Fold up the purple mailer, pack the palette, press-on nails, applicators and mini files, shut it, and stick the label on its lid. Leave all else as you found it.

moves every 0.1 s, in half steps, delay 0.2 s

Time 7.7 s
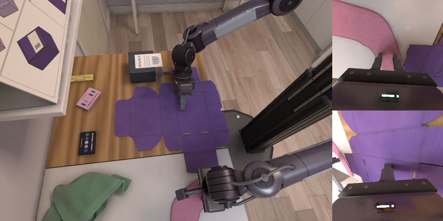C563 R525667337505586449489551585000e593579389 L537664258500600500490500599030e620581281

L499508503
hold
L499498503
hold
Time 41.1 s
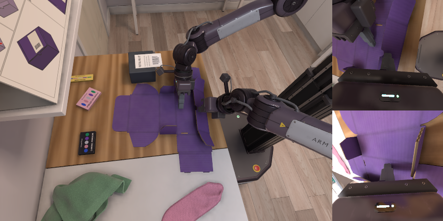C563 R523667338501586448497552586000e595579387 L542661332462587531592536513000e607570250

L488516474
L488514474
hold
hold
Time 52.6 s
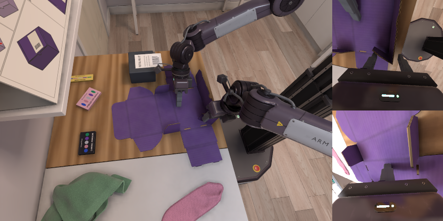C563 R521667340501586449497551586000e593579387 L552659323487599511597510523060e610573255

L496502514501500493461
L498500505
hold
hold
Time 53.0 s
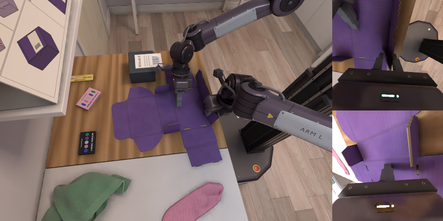C563 R521667340501586449497551586000e593579387 L552659328491599512597506523021e608575260

L500502500502502499495
L502502499502502499495
hold
hold
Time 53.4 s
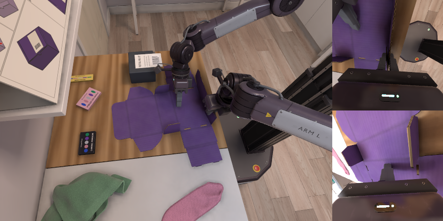C563 R521667340501586449497551586000e593579387 L551659329491599512597506523009e608575261

R504510498502500499536
R501488502504500500500
R493456513515496503500
R484424529527490508500
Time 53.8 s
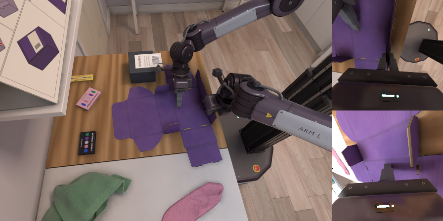C563 R521667340502586449497551586000e594579387 L551659329491599512597506523008e608575260

R478416539533488507500
R469426544535488506500 L504502500500500500500
R448458546533488507500
R436498546532488505500
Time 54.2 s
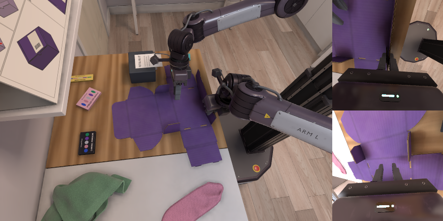C563 R518654346501594465491535593032e598580388 L551659329492599513597505522008e608575260

R446542531532488505500
R467570515531490506500
R488552511521494505500
hold
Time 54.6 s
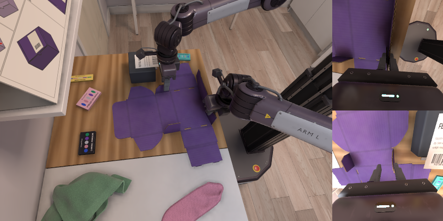C563 R506652354499600490481509598036e584577395 L551659328492599513597505522008e608575260

R504500500
R504500498498500501494
hold
hold
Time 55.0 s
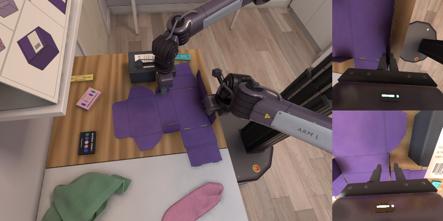C563 R504659356497600499478500598036e579575396 L551659329492599513597505522008e608575260

hold
R502498499500500500494
hold
R503498501500500500494
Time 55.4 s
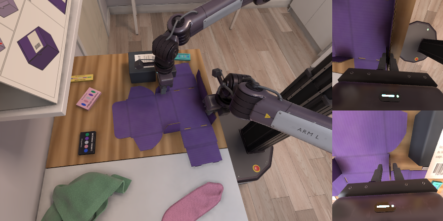C563 R504659355497600499478500598030e579575396 L551659329492599513597505522008e608575260

hold
R503500501500500500494
hold
R502498499501500502496
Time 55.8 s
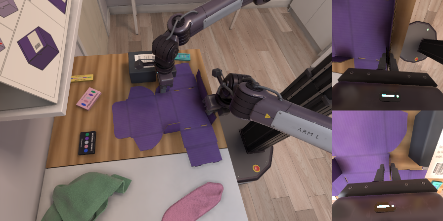C563 R504659355497600499478500598019e579575396 L551659329492599513597505522008e608575260

R500498500
R501500502500500500497
hold
R505500497498500501500
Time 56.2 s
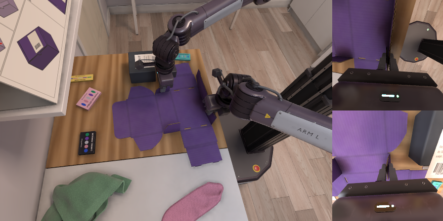C563 R504659355496600499478500598008e579575397 L551659329492599513597505522008e608575260

R508496502497500511497
R512492505494500522500
R516490505492500527500
R518490504492500527500
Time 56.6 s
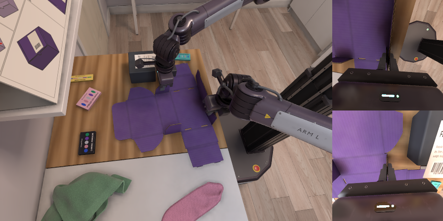C563 R503659356493600499479499598002e581576399 L551659328492599512597505523008e609575261

R520490503492498527500
R521492500492498527504
R521496500492498527500
R522496499492498527500
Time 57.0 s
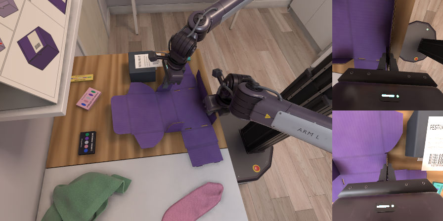C563 R506656357472596495479499598002e591578412 L552659328492599513597505522008e609575260

R523496501492498527500
R525498500492498527500
R527500499492496527500
R527502499493496524500
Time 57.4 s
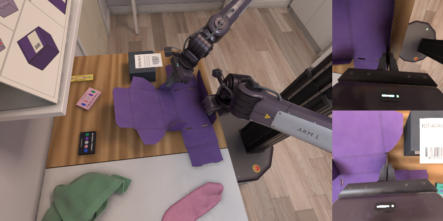C563 R509655358451587490480499598002e596575423 L552659328493599513597504522008e608575261

R531506499496496514500e510494515
R537512501
R540520499
R545528499499496494504
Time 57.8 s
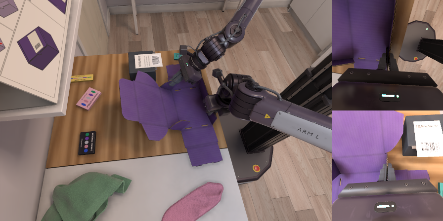C563 R513655360436576487480499598002e599574428 L552659328493599513598504522008e608575261

R543538500
R537542496501494493500
R525538496
R520532494
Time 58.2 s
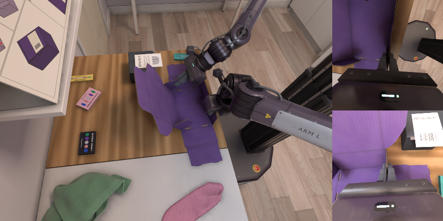C563 R518658361435575487481500598003e602574429 L552659328493599512598504522008e608575261

R513522495
hold
hold
hold
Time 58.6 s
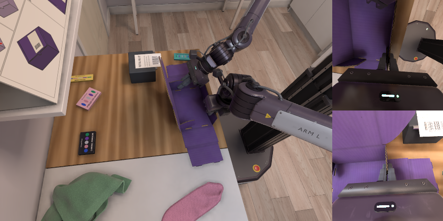C563 R521662361436575487480500598003e603574428 L552659328493599512597504522008e608575261

R507510496 L500500500500500500500
hold
hold
hold
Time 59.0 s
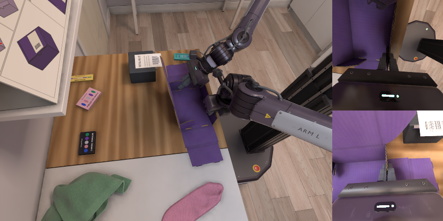C563 R521662361436576487480500598003e603574428 L552659328493599513597504522008e608575261

L502500499500500500500
hold
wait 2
R507510496498498508500 L500500500500500500510
R508510498497498520500 L500496500500500500508
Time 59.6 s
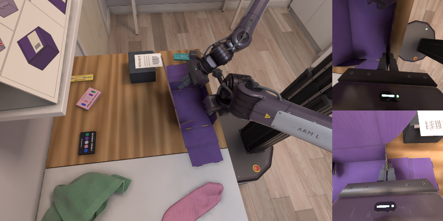C563 R521662361436576486479500598002e603574428 L552659328494599513597504522008e608575261

R509506500496500522500 L502484499499500503500
R507502501495500521500 L502468499500500504500
R504502503497500515500 L504458498
L502452499500498500497
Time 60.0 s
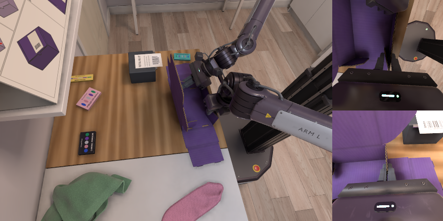C563 R522663361427566485479500598002e605575427 L552657328493599512597504522017e609575261

R503502501 L495454487506486494500
L491462471510474490500
L493476458512470489500
L497486452514470488500
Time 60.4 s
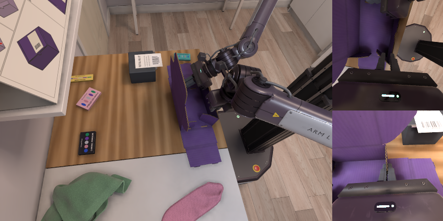C563 R523664361424562484479500598002e606576425 L551647326494599515596502530013e612576261

R502500499500500500492 L497496447513470486500
L497500447513470486495
L495502448514470488500e505492475
L495504448512470489495e498486462
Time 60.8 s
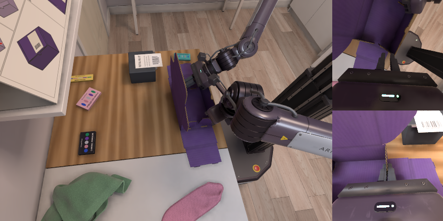C563 R523664361424562484479500598002e606576425 L550644315499597524586489550013e616576261

L495502448512470489500e496482459
L498502449514470488497e496480459
L498502449514470488500e497478461
L495504448514470488500e496478463
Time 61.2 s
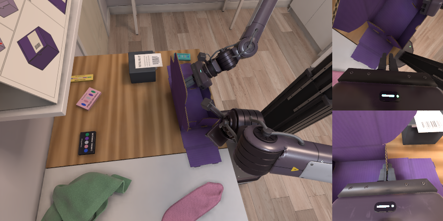C563 R523664361424562484479500598002e606576426 L549645304501594534570476567001e617574254

L493506449514470488500e495478466
L492510452512470489500e494480472
L491516455511470487500e493488483
L490522456513470486500
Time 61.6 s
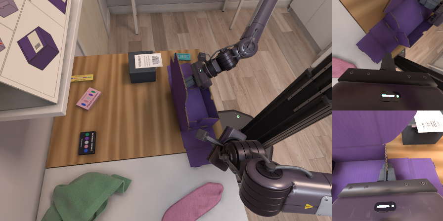C563 R523664361424562484479500598002e606575425 L547646292500590544550462578000e617569245

L487526459514470488500
L486528462512470489500
R501498502496500500500 L487532464512470489500
R499496503493500499500 L486532466512470489500
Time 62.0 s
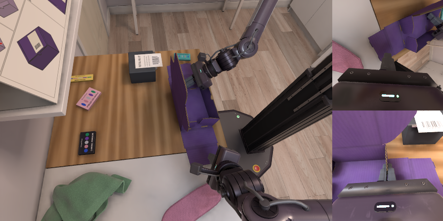C563 R523664361424562484479500598002e606576425 L544652283498585552527450582000e615567243

R499496503490500499500 L487534468512470489500
R501498502488500499500 L488536473512470489500
R502498504 L491538491511472487500
L494536506510474490500
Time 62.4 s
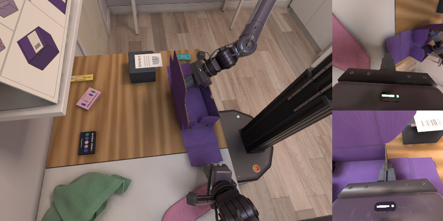C563 R522663361424562481479505598002e606575427 L541660275493580560503440580000e610568245

L498526508506482494500
L500512504503492496500
hold
hold
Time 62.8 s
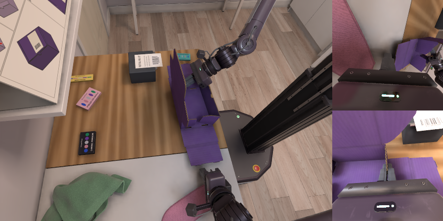C563 R523663362424562480479507598002e606575428 L539666275488576563486435575000e604569249

hold
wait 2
R498498501 L503496505
hold
hold
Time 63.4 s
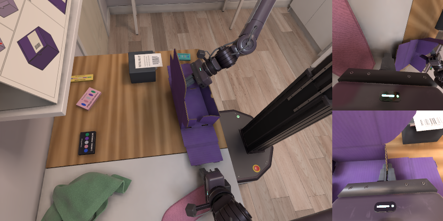C563 R523663362424562480479507598002e606575428 L539667275488576564485435575000e603568249

R501500502
hold
L501498502
L493498513498502501500
L484500525498504501500
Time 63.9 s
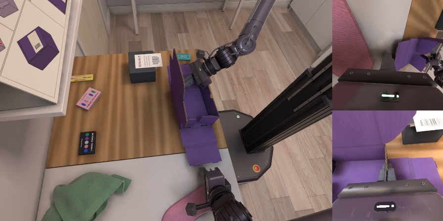C563 R522663362424562480479507598002e606575428 L540666275488576564485435575000e604569249

R500498500503500496500 L484500529
R500496500510500493500 L493500524
R502496495511498494500 L498492517
R504500491508496498500 L500484513
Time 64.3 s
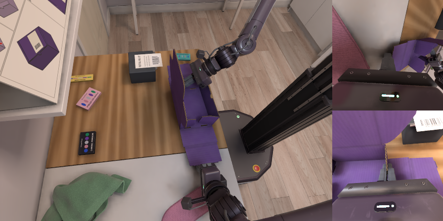C563 R522663362425563481480506598002e606575428 L537667279489577563487436576000e601569251

L501464518501500502500
L499444523500498504506
L497434536499492510500
L493430547498486517514
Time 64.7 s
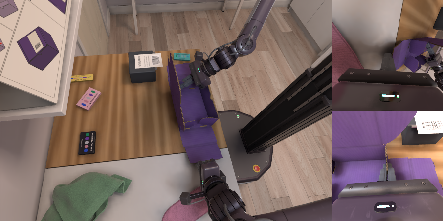C563 R522663361427567485480500598002e605575427 L536663282489577563487436576000e605570251

L495434550490484519500
L495444550483484518512
L493458547477486517500
R501500502 L491472539473488512510
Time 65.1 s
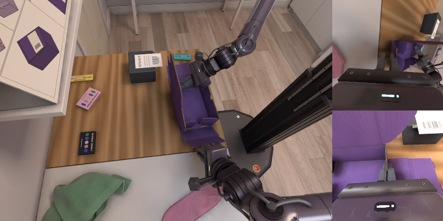C563 R522663361427567484479500598002e605575427 L535649290475578558487438577014e623572251

L492480536470490512500
L495482537471492513512
L497486536473494512500
L497490536473494512513
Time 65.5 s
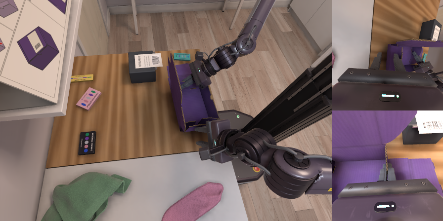C563 R522663361427567484479501598002e605575427 L533642299462584539485453587034e633573255

L497500533481494510500
L498510530490496507513
L498518526495498507500
L497522524497498506500
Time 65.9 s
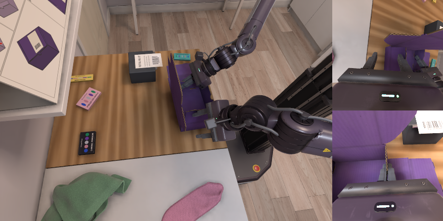C563 R522663361427567484479500598002e605575427 L532640307454586520484469594059e636574257

L497528524496498505500
L498532526496500505500
L497536524496500505500
L499538519493500504495
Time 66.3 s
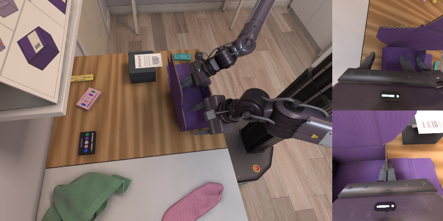C563 R522663361427567484479500598002e605575427 L531645313449585517484472594072e634575259

R502502499498500505500 L500534509485500501500
R503502501498500513500 L502528499473500496493
R504504500499500512500 L503524494469500494500
L503522489469500494494
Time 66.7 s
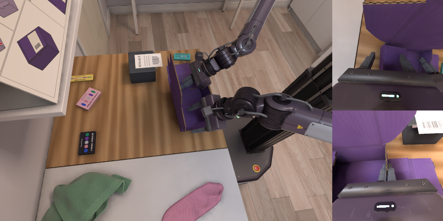C563 R522663361426566484479500598002e605575426 L530653316447584511484477596072e630577262

R503502501 L505514488478500496500
L504506491487498498500
R503502501500500500500
hold
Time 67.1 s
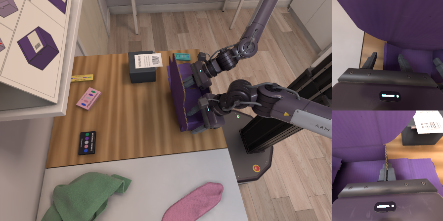C563 R522663361423562484479500598002e606576425 L531657315450586494484497599063e622578264

hold
L501510497498500501460
L502518495498500505460
L502524495498500508460
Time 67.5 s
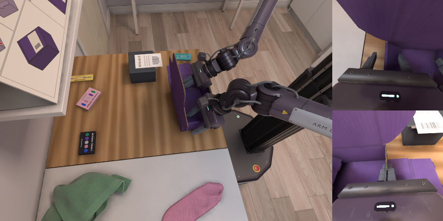C563 R522663361423561484479500598002e606576425 L531657315450586492483499599063e621578265

L503526494497500506460
L506530486496500505460
L507534483495500503490
L505530488496500500490
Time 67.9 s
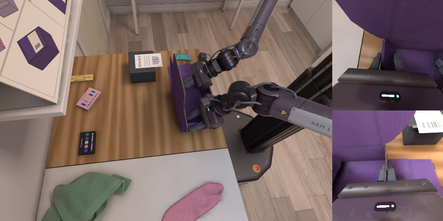C563 R523663361423562483479501598002e606576425 L530659316445583492483498599033e621578266

L504526491496500497490
L503522489495500496490
L505518488495500496490
L504516491498500496490
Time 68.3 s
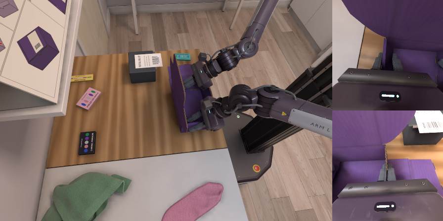C563 R523663361423562483478500598002e606576425 L530661315442581492484498599028e621578266

L505516493498500496490
L504516491495500496490
L504516491495500496490
L503514494496500497490
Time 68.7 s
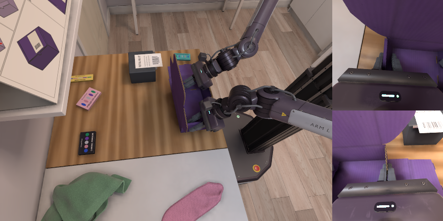C563 R523663361423562483478501598002e606576425 L531662315442581492484498599024e621578266

L503514494498500496490
L504512495498500496490
L504512495496500497490
L503512496496500497491
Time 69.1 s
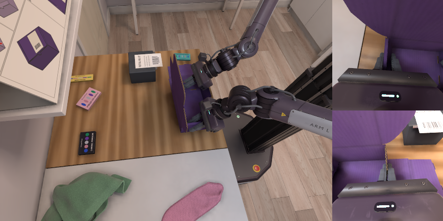C563 R523663361423562483478500598002e606576425 L531662314442581492484499599020e621578266

L504512498498500496491
L504510498499500498491
L502510499499500498492
L503510501499500498493
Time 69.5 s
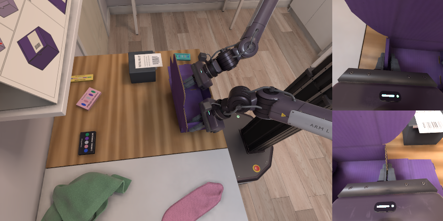C563 R523663361423562483478500598002e606576425 L531663314443581491484499599016e621578266

L503510501496500497493
L503508501496500497493
hold
hold
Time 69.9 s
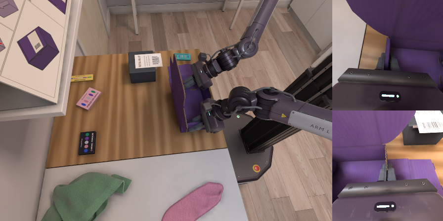C563 R523663361423562483478500598002e606576425 L531663314443581491483499599014e621578266

hold
hold
L503508501
hold
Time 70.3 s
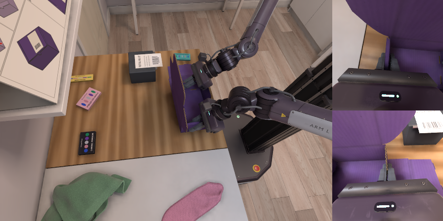C563 R523663361423562483479500598002e606576425 L531663314443581491483499599014e621578266

hold
hold
hold
hold
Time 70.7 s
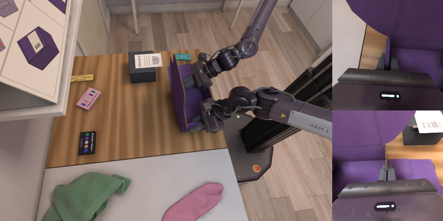C563 R523663361423562483479500598002e606576425 L531663314443581491483499599013e621578266

hold
hold
hold
hold
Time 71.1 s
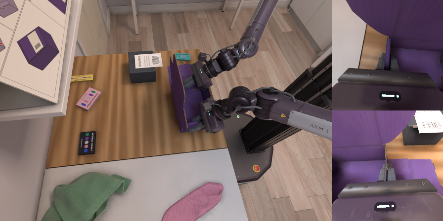C563 R523663361423562483479500598002e606576425 L531663314443581491483499599012e621578266

hold
hold
hold
hold
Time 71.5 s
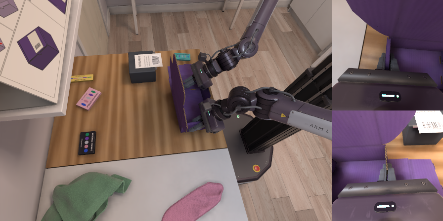C563 R523663361423562483479500598002e606576425 L531663314443582491483499599012e621578266

hold
L504518503499500498506
L502526504499500498506
L504530503
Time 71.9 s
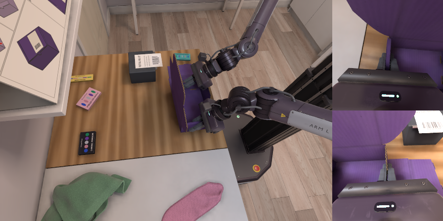C563 R523663361423562483479500598002e606576425 L531663313443582491483500599010e621578266

L504532503501500497506
L504536500
L504536500
hold
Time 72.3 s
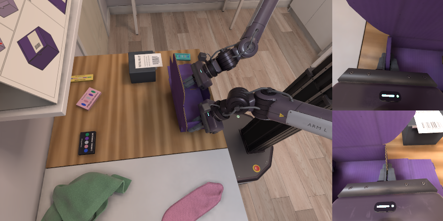C563 R523663361423562483479500598002e606576425 L531665314443582491483499599011e620578268

hold
L503532501
hold
hold
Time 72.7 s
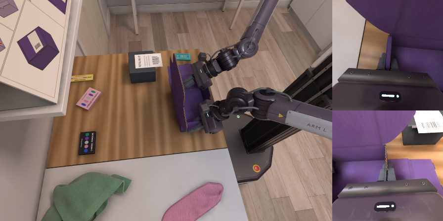C563 R523663361423562483479500598002e606576425 L531666314445583491483500599010e620579268

hold
hold
L500534500
L500538500
